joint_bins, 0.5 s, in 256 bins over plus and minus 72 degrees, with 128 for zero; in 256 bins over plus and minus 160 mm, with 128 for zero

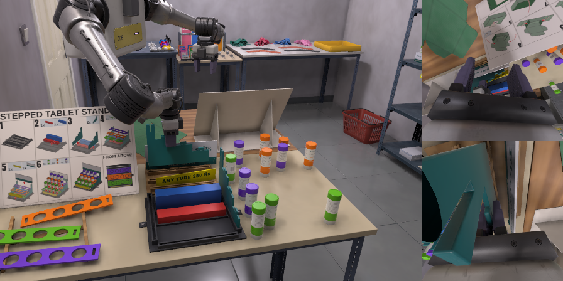R joints 57 34 -108 123 46 -77 -110, 287 -109 137, 0 0 -100, -47 88 0, 6. L joints 58 50 -68 140 74 -103 -12, 328 188 349, 0 0 -100, 99 -12 0, 60. Torso joints 530. Base. Camera 752 -1194 695, -25 87 -42, 96 28 2

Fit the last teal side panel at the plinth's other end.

133 153 141 147 139 121 156 0 128 128 128 128 128 128 128 162 128 128 128 128
